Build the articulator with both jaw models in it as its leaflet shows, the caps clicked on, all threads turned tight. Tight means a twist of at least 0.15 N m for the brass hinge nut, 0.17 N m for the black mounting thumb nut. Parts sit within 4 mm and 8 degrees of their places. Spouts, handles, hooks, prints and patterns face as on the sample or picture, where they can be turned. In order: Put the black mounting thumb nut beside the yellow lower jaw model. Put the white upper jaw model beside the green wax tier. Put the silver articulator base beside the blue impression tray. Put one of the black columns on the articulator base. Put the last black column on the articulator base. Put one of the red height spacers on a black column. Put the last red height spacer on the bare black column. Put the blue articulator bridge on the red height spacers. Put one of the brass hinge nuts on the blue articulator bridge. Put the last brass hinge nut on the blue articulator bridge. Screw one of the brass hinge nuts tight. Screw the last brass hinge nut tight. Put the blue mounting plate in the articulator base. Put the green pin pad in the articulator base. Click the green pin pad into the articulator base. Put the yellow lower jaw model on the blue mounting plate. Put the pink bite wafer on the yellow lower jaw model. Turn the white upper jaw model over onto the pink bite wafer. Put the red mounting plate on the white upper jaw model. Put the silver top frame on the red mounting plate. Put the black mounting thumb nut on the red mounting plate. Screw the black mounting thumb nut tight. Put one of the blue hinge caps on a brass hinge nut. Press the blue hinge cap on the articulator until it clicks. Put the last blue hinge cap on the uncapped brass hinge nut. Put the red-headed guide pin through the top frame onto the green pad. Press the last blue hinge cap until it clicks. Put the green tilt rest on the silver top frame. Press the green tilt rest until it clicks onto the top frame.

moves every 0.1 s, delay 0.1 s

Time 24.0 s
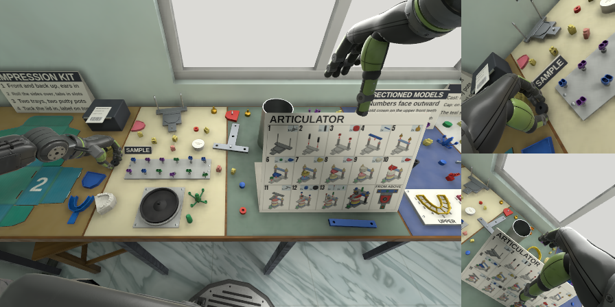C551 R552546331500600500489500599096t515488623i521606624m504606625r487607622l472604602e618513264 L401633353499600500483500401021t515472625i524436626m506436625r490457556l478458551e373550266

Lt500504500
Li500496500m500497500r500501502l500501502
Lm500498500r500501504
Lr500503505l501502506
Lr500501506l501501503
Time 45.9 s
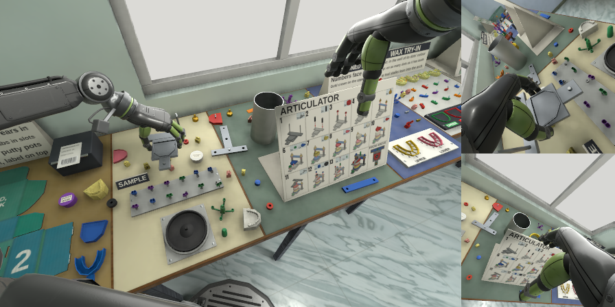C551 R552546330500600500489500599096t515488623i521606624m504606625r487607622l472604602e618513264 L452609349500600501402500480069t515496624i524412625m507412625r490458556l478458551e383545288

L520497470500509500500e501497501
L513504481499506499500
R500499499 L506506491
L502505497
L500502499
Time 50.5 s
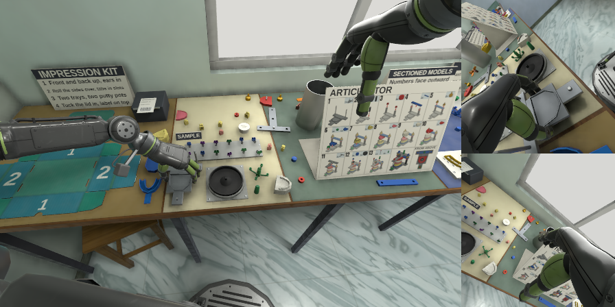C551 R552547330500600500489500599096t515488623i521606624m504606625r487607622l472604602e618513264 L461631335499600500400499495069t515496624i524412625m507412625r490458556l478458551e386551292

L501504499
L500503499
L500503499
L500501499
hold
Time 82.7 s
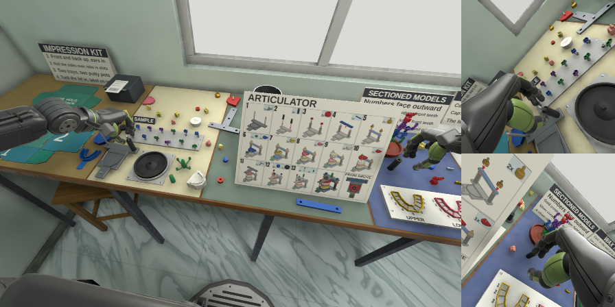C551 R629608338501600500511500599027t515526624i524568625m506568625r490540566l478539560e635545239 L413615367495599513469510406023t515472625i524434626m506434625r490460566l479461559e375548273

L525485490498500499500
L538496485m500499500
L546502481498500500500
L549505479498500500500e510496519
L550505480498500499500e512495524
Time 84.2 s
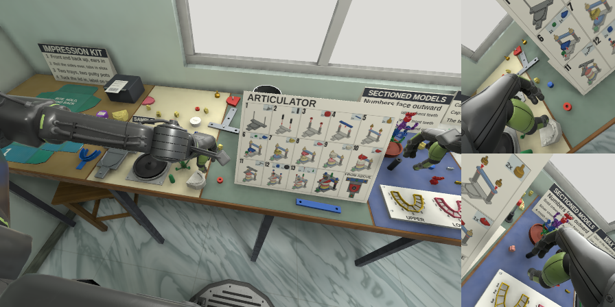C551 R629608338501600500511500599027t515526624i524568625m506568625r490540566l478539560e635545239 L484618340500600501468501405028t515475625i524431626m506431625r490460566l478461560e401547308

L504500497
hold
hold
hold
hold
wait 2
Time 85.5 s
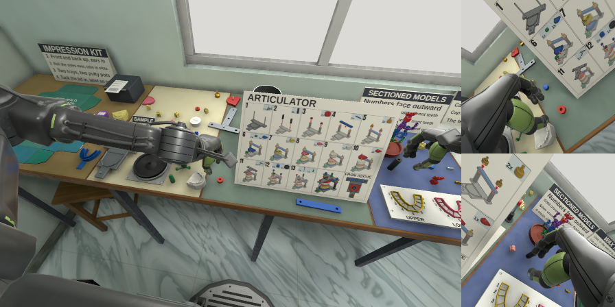C551 R629608338501600500511500599027t515526624i524568625m506568625r490540566l478539560e635545239 L488618339500600501468501405028t515475625i524431626m506431625r490460566l478461560e405548311

L510506495
L509510495499500500500
L505510496
L501507498
L499504499
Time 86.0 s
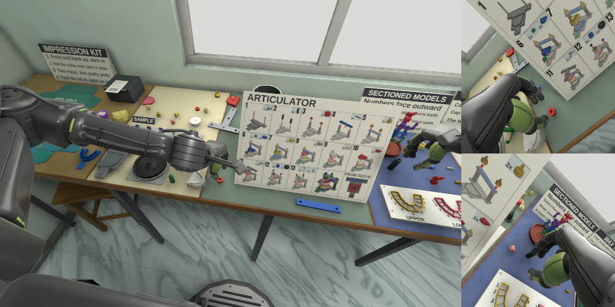C551 R629608338501600500511500599027t515526624i524568625m506568625r490540566l478539560e635545239 L492623337500600500468500405028t515475625i524431626m506431625r490460566l478461560e409552313

hold
hold
L499503499
L500508499e504501502
L500514499
L499518500
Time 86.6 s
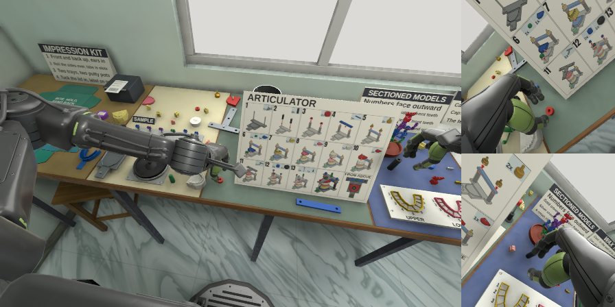C551 R629608338501600500511500599027t515526624i524568625m506568625r490540566l478539560e635545239 L492625337500600500468500405028t515475625i524431626m506431625r490460566l478461560e410552313

L498517499
L499512499
L499508499
L499504500
hold
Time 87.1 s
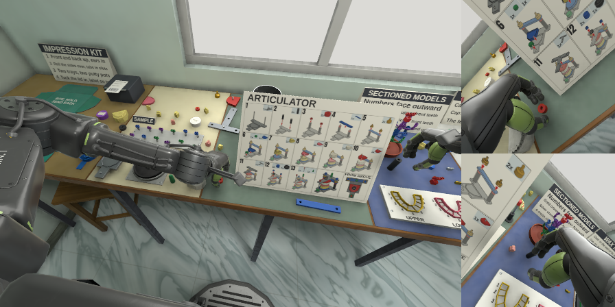C551 R629608338501600500511500599027t515526624i524568625m506568625r490540566l478539560e635545239 L492634337500600500468500405028t515475625i524431626m506431625r490460566l478461560e411558313

hold
Lt500494500i500506500m500505500
hold
L499499499t500494500i500506500m500505500
Lt500495500i500506500m500505500
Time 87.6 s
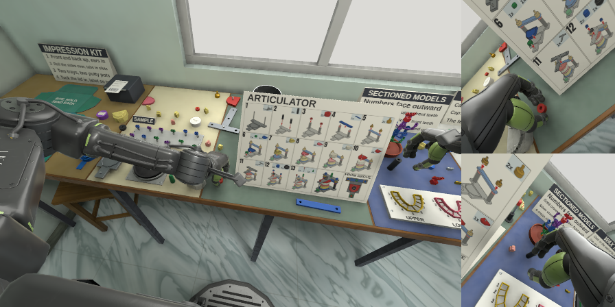C551 R629608338501600500511500599027t515526624i524568625m506568625r490540566l478539560e635545239 L492634337500600500468500405018t515469625i524437626m506436625r490460566l478461560e411558313

Lt500495500i500506500m500505500
Lt500495500i500506500m500505500
Lt500498499i500502499m500501499
Lt501494498i499503499m500502499r500500499l501500499
Lt501489496i499504498m500504498r500500497l501500497
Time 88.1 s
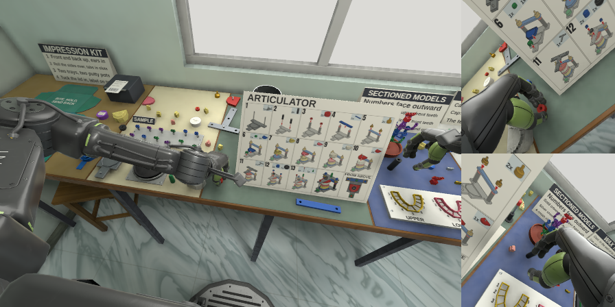C551 R629608338501600500511500599027t515526624i524568625m506568625r490540566l478539560e635545239 L492634337500600500468500405012t515468625i524441626m506439625r490460566l478461560e411558314

Lt501487496i499505498m499505498
Li499506498r500500497l501500497
Lm500506498r500500497l501500497
Li498506498
Lt501490497r500500497l500500498
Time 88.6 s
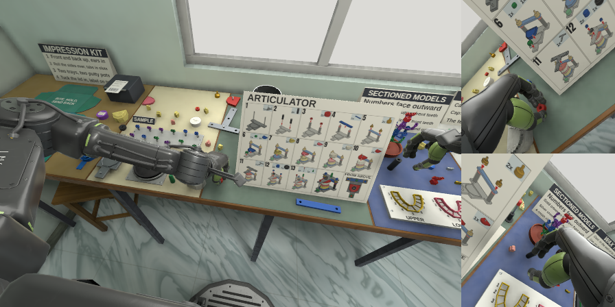C551 R629608338501600500511500599027t515526624i524568625m506568625r490540566l478539560e635545239 L492634337500600500468500405010t515465624i524442625m506439625r490460562l479461555e411558313

Lr500500497l500500498
R499498500 L499498499
R501499505500502500500 L499494499r500499498l500499498
R505501511500506500500 L499489499
R509503520500510500500 L499482499
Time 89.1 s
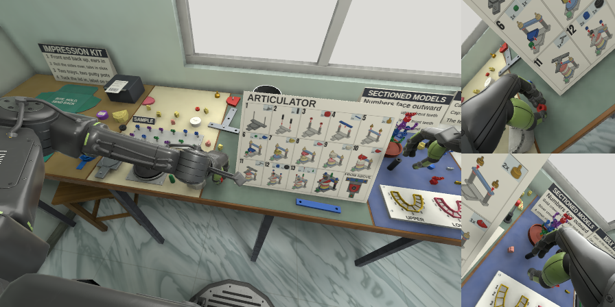C551 R629608340501600500513500599027t515526624i524568625m506568625r490540566l478539560e635545240 L492632337500600500468500405010t515465624i524441625m507439625r490460558l479460553e411557314

R511505527500512500500 L500474500501500500500m499506497r499499499l500499499
R510509525501511500500 L504467499e503479503
R508512518501508500500 L510463497
R504511508500505500500 L517460496i499506498r500499499l500499499
R501507502 L522458495
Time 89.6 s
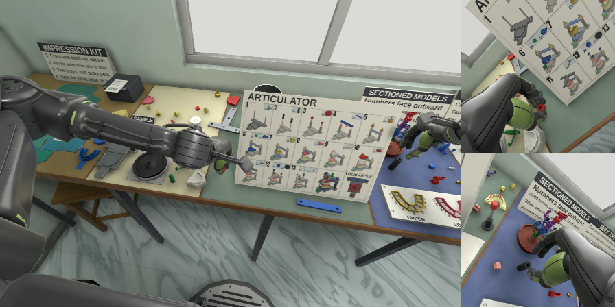C551 R635612351500600500531500595027t515526624i524568625m506568625r490540566l478539560e631546253 L496615337500600501468501405010t515465624i524442625m506440625r490459557l478459551e412548314

L524460495e523476508
Re498497502 L522463496
L516472497
L509482498
L503492499
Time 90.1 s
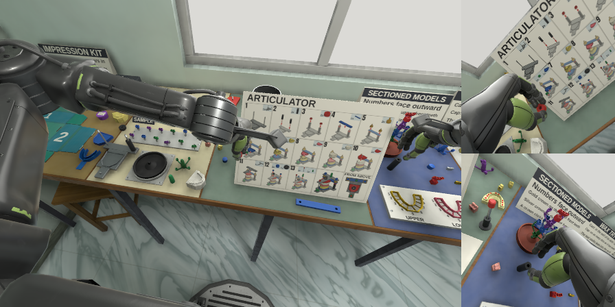C551 R635615352500600500532500595027t515526624i524568625m506568625r490540566l478539560e630546254 L507598335500600501468501405010t515465624i524442625m506440625r490458556l478458551e422537318

hold
L499499499t500489497r500499499
hold
hold
R499499499
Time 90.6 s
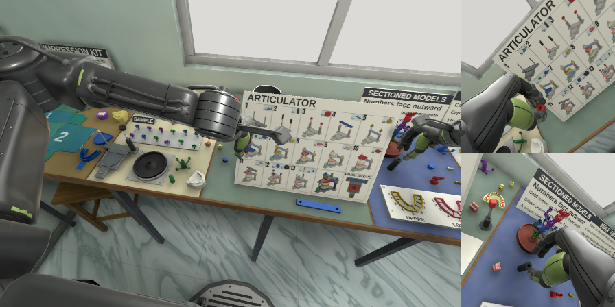C551 R635615352500600500532500595027t515526624i524568625m506568625r490540566l478539560e631546254 L508596335500600501468501405010t515466624i524442625m506440625r490457556l478458551e423536318

R498499499
R497498499
hold
hold
hold
R500503499
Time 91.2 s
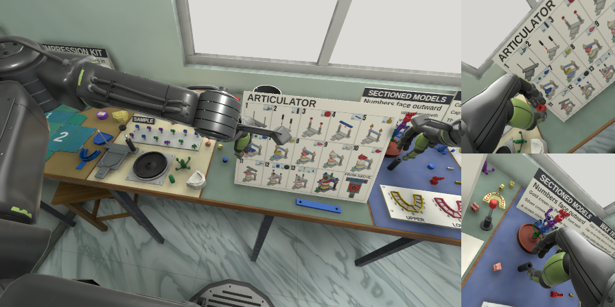C551 R634615352500600500532500595027t515526624i524568625m506568625r490540566l478539560e631546254 L508596335500600501468501405010t515466624i524442625m506440625r490457556l478458551e423536318

R501508498501500499500
R501514497
R501518497
R500517498
R499512499
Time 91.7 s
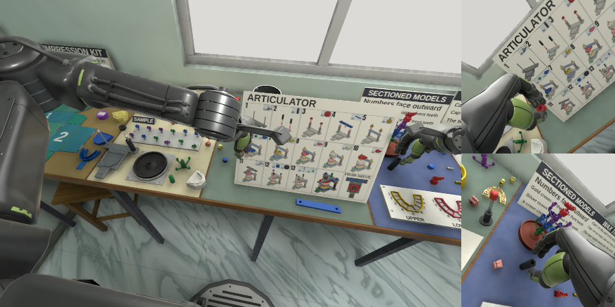C551 R635622351501600501532499595027t515526624i524568625m506568625r490540566l478539560e630549255 L508596335500600501468501405010t515466624i524442625m506440625r490457556l478458551e423536318

R499507499
R499503499 Lt499489496
hold
hold
Rt500505500i500495500m500495500
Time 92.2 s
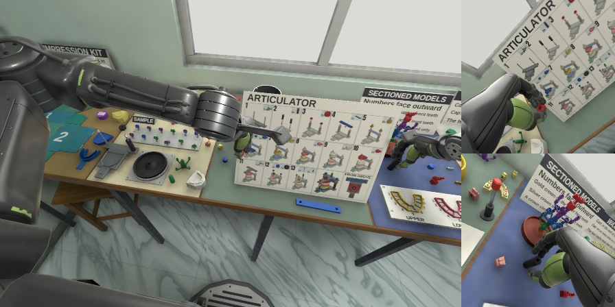C551 R636625351501600501532499595027t515526624i524568625m506568625r490540566l478539560e630550256 L508596335500600501468501405009t514465624i524442625m506440625r490457556l478458551e423536318

hold
Rt500505500i500495500m500495500
Rt500504500i500495500m500495500
Rt500504500i500495500m500495500
Rt500504500i500495500m500495500
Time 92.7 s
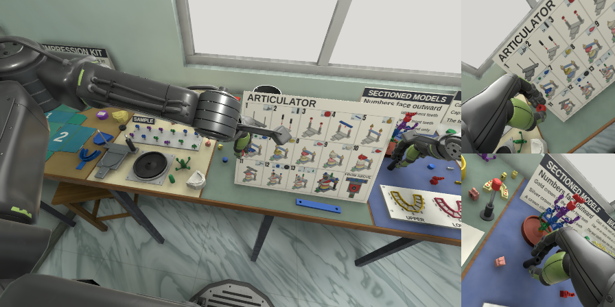C551 R636625351501600501532499595014t515532624i524561626m506561625r490540566l478539560e630550256 L508596335500600501468501405009t513465624i524442625m506439625r490457556l478458551e423536318

Rt500502500m500495500
Ri500499500m500499500 Lt502489497
Rt501506498i499497499m500498499r500500499l501500499
Rt501511497i499495498m500497498r500500497l501500497
Rt501509497i499496498
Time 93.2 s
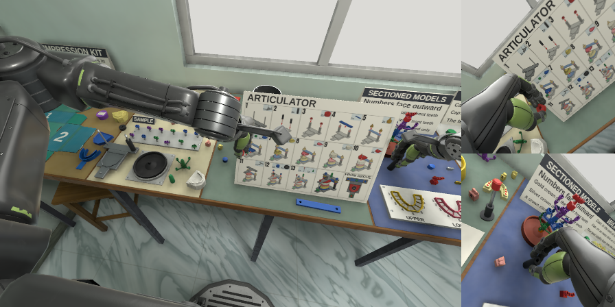C551 R636625351501600501532499595011t515533625i524559626m506559626r490540566l478539560e630550256 L508596335500600501468501405010t514465624i524442625m506440625r490457556l478458551e423536318

Rt501509497i499495498m499496498r500500497
Rt501509498r500500497l501500498
Rl501500498
hold
Ri499494499r500500497l500500498
